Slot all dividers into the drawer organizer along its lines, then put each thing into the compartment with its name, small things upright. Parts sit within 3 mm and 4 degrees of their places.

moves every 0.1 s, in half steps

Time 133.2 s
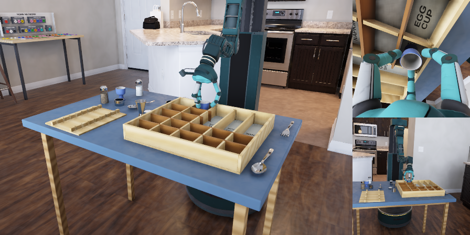C521 R529587518500600500567500574055t500465652i531518653m469518652e566537592

hold
R500498500t500499501
R500482500
R494464502500502500500
R467460507502510499500t500501500
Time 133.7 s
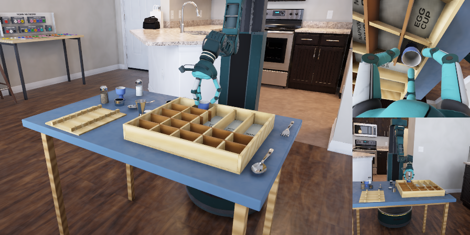C521 R528582518500600500568500573058t500462653i532519653m468518652e566537591

R433470514504520499500
R401484523504532499500
R379496535504540499500
R370502548504540501500
R373506558505540503500
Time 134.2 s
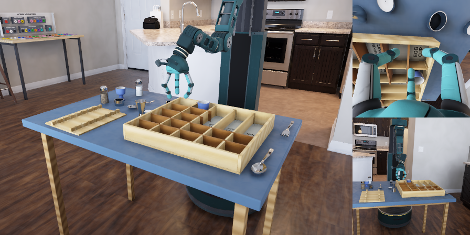C521 R499580527501600504587497549058t500462653i532519653m468518652e555533586

R379506566503538503500
R383504572502538506500
R384502576502536506500
R387500581502536506500
R390496584500534506500
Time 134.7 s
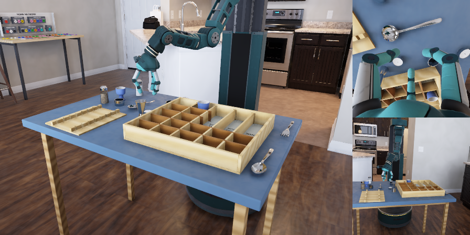C521 R469580547499600505599500516058t500463653i532519653m468518652e540528587

R393492587498534507500
R396490591498534507500
R399492592498532507500
R402494589498532507500
R410496581496530507500
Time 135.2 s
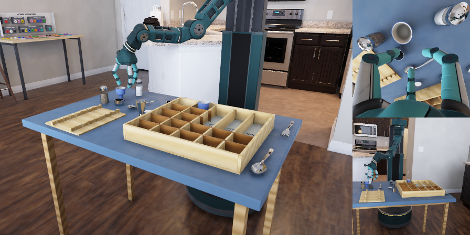C521 R441579571496600503599505486058t500463653i532519653m468518652e523519593

R433504560496522507500
R461512538499512504500
R484510517501506502500
hold
hold
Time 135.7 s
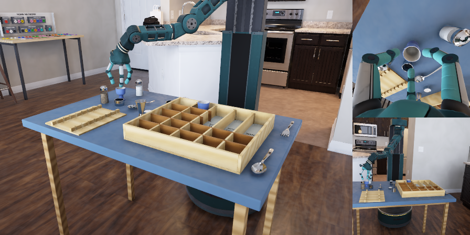C521 R434580578494600502597507477058t500463653i532519653m468518652e516513595

hold
R500500500
hold
R500508500t500497500i503502500m497502501
R500520500498498501500
R499530502m498501500
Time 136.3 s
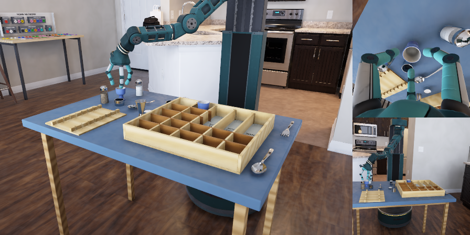C521 R434582578493600502597507478062t500460653i534520653m466520653e516513595

R499532502
R500526500
R500518500
R500510500
hold
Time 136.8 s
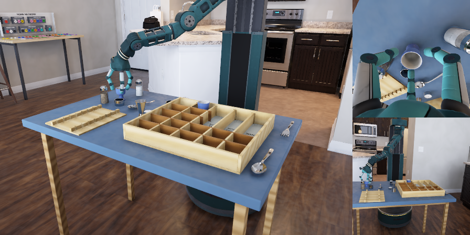C521 R433588578493600501597507478064t500460653i535520653m466520652e513510595

hold
hold
Rt500506500i495497500m504498500
hold
Rt500506500i495497500m504498500
Rt500506499i495497499m504498500
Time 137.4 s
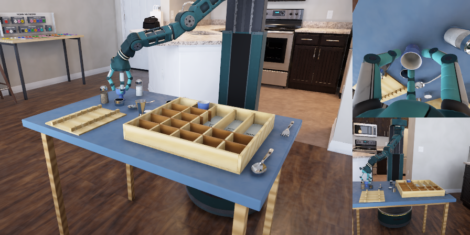C521 R434588578493600501597507478053t500466653i530517653m469518652e513510595

Rt500506499i495497499m504498500
Rt500506500i495497500m504498500
Rt500499500i499500500m504498500
Rt500498500i501501500m504498500
Rt500504499i496498499m503498499
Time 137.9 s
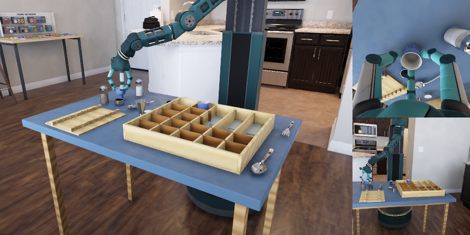C521 R434588578493600501597507478046t500469653i528516652m474515653e513510595

Rt500509498i490494497m508496497
Rt500513496i485491495m512493495
Rt500512496i485492494m513492494
R500492500
R500480500
